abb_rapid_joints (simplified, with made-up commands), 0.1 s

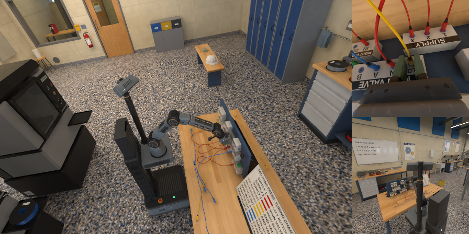R joints 18 35 83 8 39 -18, 632 -165 163, 40 -3 -92, 9 100 0, 20. Torso joints 462. Base. Camera 216 -1064 1327, 4 76 -65, 97 -19 -15
MoveAbsJ [17.8,34.9,83.2,8.2,39.4,-17.9], v10, fine, tool0;
g_MoveTo 19.5;
Set_torso [462.3];
Set_base [0.0,0.0,0.0];

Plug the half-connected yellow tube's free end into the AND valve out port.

MoveAbsJ [17.8,34.7,83.4,8.2,39.4,-17.9], v10, fine, tool0;
